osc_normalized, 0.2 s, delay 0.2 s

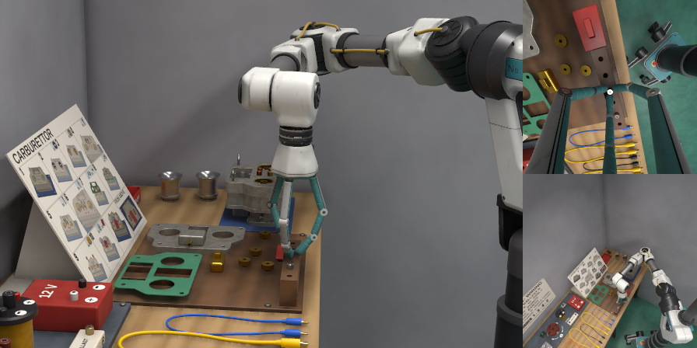R 312 -306 62, 0 0 -100, -20 98 0, 12, tips 0 -11 200, 11 6 199, -11 6 199. Base. Camera 1109 966 644, -48 -83 -28, -87 49 2

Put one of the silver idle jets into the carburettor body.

[0.000, 0.000, 0.000, 0.000, 0.000, 0.000, 1.00, 0.000, -0.003, -0.004, -0.009, -0.002, 0.001, 0.006, -0.001, -0.003, 0.000, 0.000, 0.000]
